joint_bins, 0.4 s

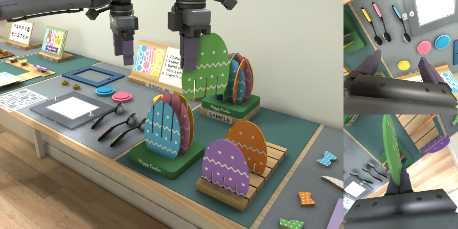R joints 93 4 -119 110 -63 -6 13, 325 -2 263, -1 -2 -100, 2 -100 2, 6. L joints -29 -4 9 131 7 -101 -16, 254 299 204, 0 0 -100, 0 100 0, 94. Torso joints 771. Base. Camera 14 -620 491, 36 81 -46, 92 -39 1

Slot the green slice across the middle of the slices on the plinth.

141 121 138 160 122 128 106 1 128 128 128 128 128 128 128 255 128 128 128 128
